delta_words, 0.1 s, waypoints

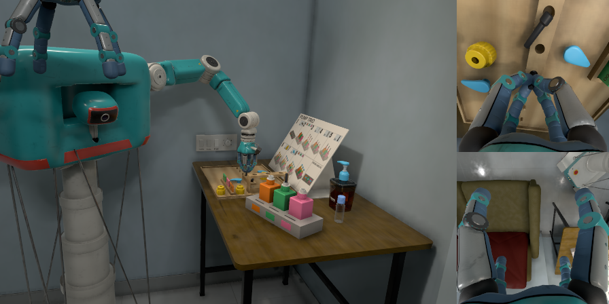R -193 6 410, 0 100 0, 54 0 84, 126, tips 0 -73 123, 72 0 123, 0 72 123, -72 0 123. L 92 423 1317, 1 100 0, -32 0 -95, 3, tips 0 6 124, 8 0 123, 0 -11 124, -8 0 124. Base. Camera 1222, 1 26 97, 100 -3 0

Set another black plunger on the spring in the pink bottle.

R right 0 tipaway 0 L right 1 up 22 near 2 tipaway 0 close 3t500493496i491500495m500512494r512500493 B500500500
